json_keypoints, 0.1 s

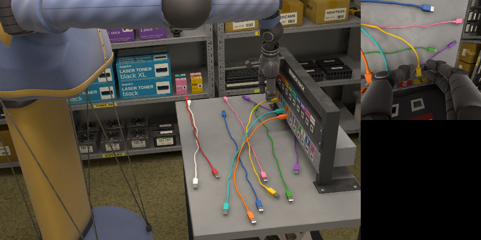R 787 99 103, -4 25 -97, -25 94 25, 23, tips 0 -23 176, 15 22 178, -15 22 178. Base. Camera 882 -1335 802, -26 83 -49, 96 25 -7
{"arm": {"points": [791.8, 69.7, 219.1, 792.4, 79.1, 97.6, 781.6, 119.2, 108.2], "thumb": [0.0, -23.4, 176.3], "index": [15.2, 21.7, 177.7], "middle": [-15.2, 22.1, 177.8]}, "base": [0.0, 0.0, 0.000]}

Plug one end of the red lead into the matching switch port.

{"arm": {"points": [759.8, 71.1, 241.3, 759.7, 79.4, 119.7, 747.2, 118.7, 129.9], "thumb": [0.0, -23.4, 176.7], "index": [15.2, 21.6, 177.6], "middle": [-15.2, 21.8, 177.7]}, "base": [0.2, 0.1, 0.000]}
